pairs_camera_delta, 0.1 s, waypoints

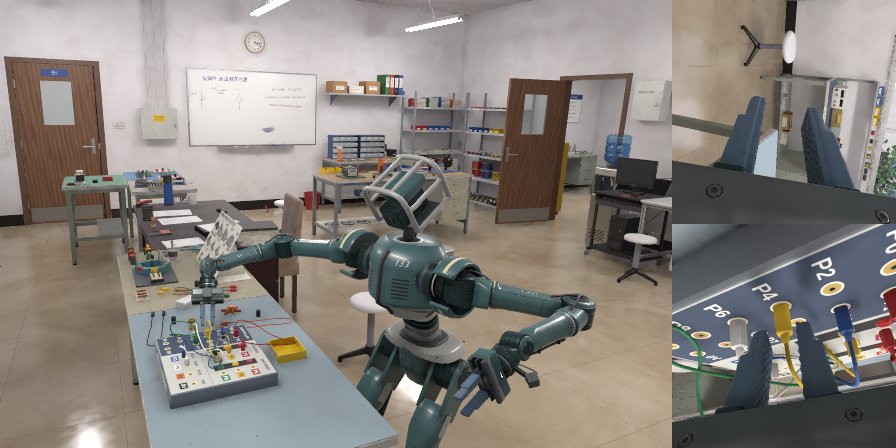R -453 346 1766, 10 89 -45, 98 -1 19, 21. L 273 382 1067, -72 47 -51, -41 -88 -24, 30. Base. Camera 846, 2 -97 -23

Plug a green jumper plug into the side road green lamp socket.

R: position x=-2 y=-47 z=+3 rotation rx=+0.0 ry=-0.4 rz=+0.0 | L: position x=+0 y=+0 z=+0 | base forward=+0 left=+0 turn_left=+0.0
